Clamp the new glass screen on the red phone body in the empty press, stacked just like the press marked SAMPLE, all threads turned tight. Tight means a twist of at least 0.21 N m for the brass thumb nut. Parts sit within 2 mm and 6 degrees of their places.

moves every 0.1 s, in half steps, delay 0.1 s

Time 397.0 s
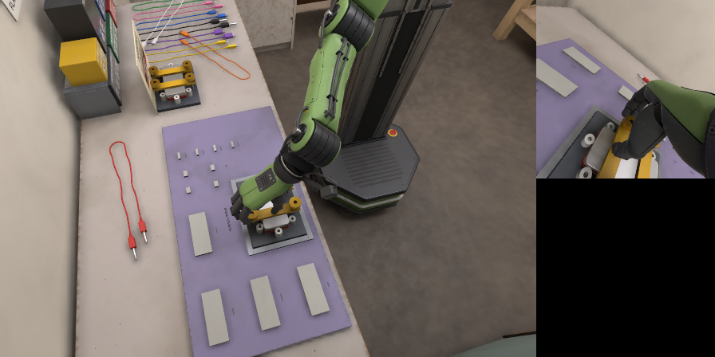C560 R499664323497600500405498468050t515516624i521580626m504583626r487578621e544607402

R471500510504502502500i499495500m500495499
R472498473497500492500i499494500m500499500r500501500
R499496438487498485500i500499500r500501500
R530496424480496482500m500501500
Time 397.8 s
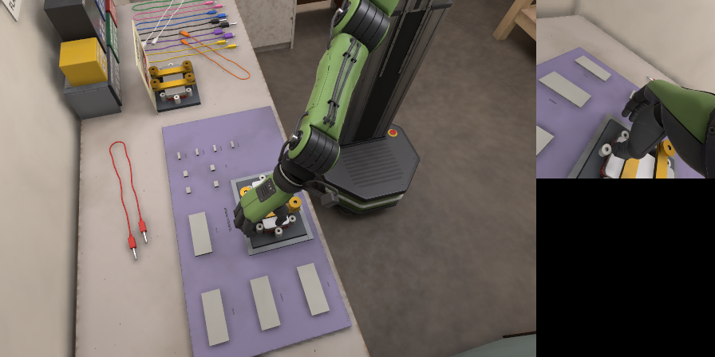C560 R502663315505600495406503467046t515516624i521577626m504577625r488580622e547601395

R484506547510502510500
R485504552510504510500r498493499
R482502551508504512500r499493499
R478500542507504510500m499493499r500498500
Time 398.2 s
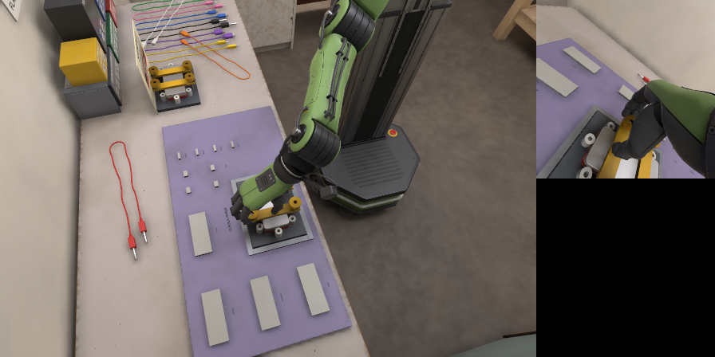C560 R499664323498600500405498468050t515516624i522580626m504583626r487578621e544607402

R473500514504502502500m500495499
R477500484499500496500i499495499m500499500r501501500
R487498477498500494500
Ri500499500r500501500
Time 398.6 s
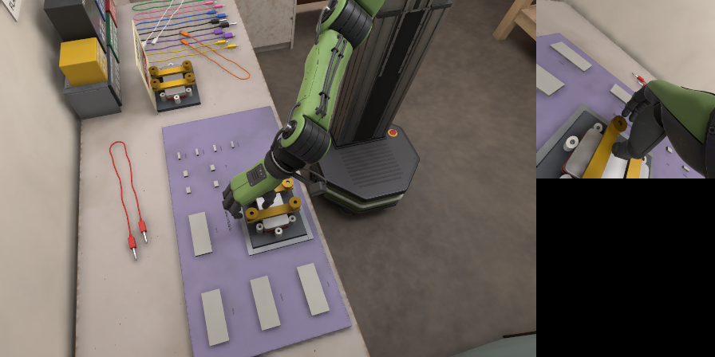C560 R494664325497600502405498469045t515516624i521577625m504577625r488577621e542606403

Ri500501500
R499498503
R501498494497500499500i500501500
R512498460490498492500
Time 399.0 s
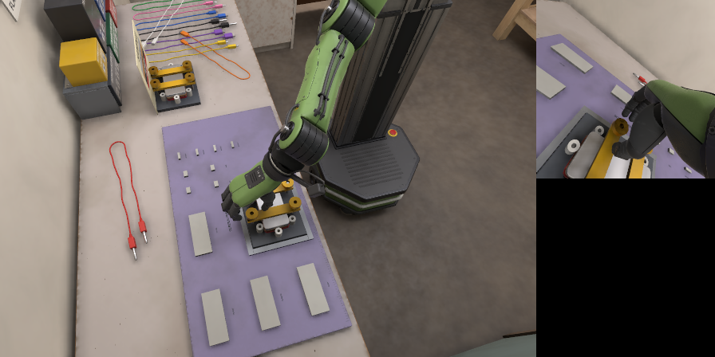C560 R494664324498600502405499469046t515516624i521577625m504577625r487578621e543604401

R527494433483496485500
R541494450489498488500
R542498491501500497500
R521502524508502504500
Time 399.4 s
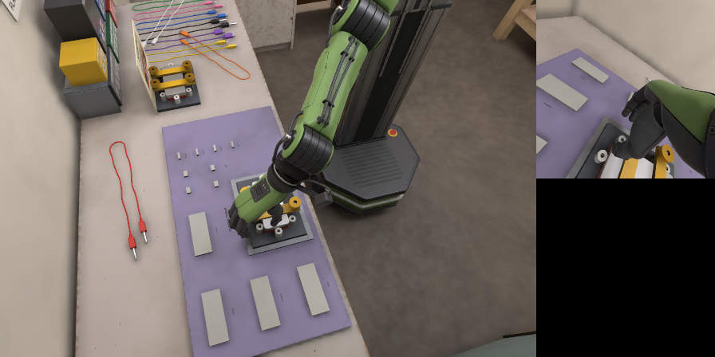C560 R500663314506600494406503467046t515516624i521578625m504577625r487578621e547599394

R495504539508502509500
R484506547510502510500r499495500
R485504549508504512500
R482502551508504512500r500494499
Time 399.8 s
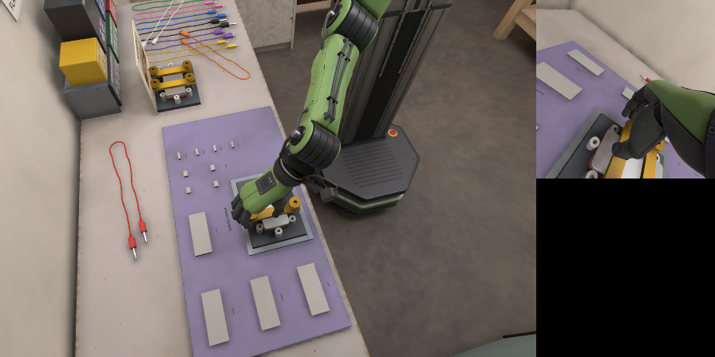C560 R499664321499600499405499467049t515516624i521578625m505583626r488580622e545606400

R476498543507504510500m499493499r500498500
R470498513504502502500i499495500r500501500
R472498473497500492500m500499500r500501500
R498496436487498485500i500499500m500501500r500501500
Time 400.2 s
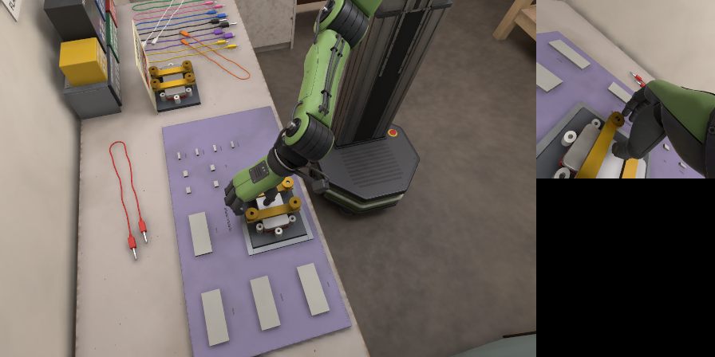C560 R494664326495600502405496469046t515516624i521578625m504576625r488577622e541608405

R529496422480496482500
R548496450489498488500
R543496492501500497500
R521502524508502504500
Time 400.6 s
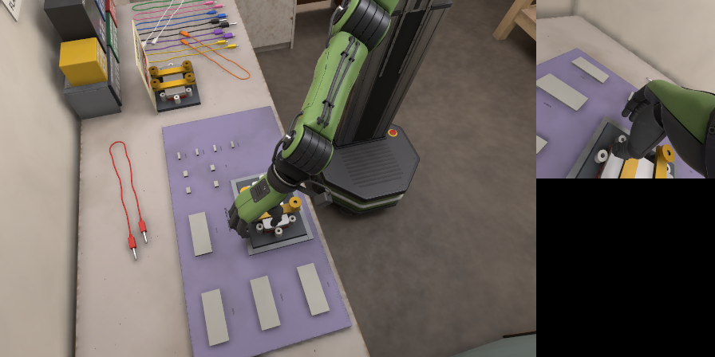C560 R500663314506600495406504467046t515516624i521577625m504577625r488578622e547599394

R497504538508502509500
R484506547510502510500
R485504549508502512500r499493499
R482502551508504512500r499494499
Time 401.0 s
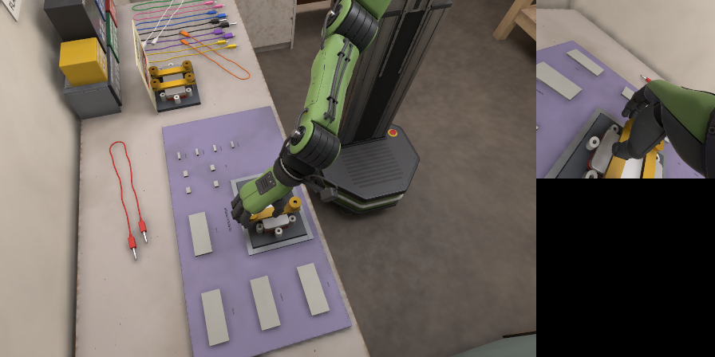C560 R499664321499600500405499468048t515516624i521577625m505583626r488580622e545606400

R478500542507504510500m499493499r500498500
R469500511504502502500i499495500r500500501
R472498473497500492500m500499500
R498496436487498485500r500501500
